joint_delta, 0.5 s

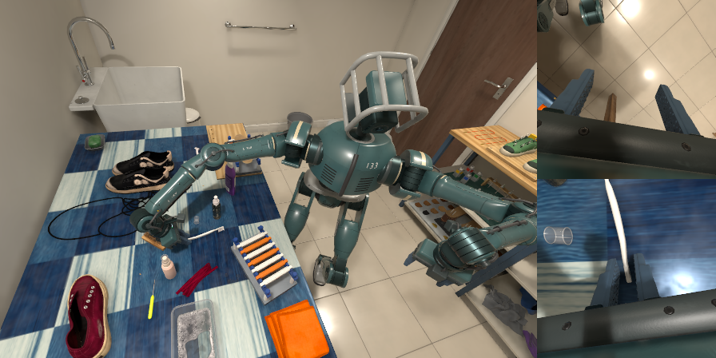R joints 91 54 -127 40 -47 98 24, 429 -501 756, -38 38 -84, 71 70 0, 20. L joints 117 48 -99 100 118 -111 -147, 397 246 988, -24 9 -97, 35 94 0, 77. Torso joints 265. Base. Camera 844 -123 1594, -70 -16 -69, -31 94 10

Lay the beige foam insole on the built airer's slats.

R591540500578467538554518 B500500500
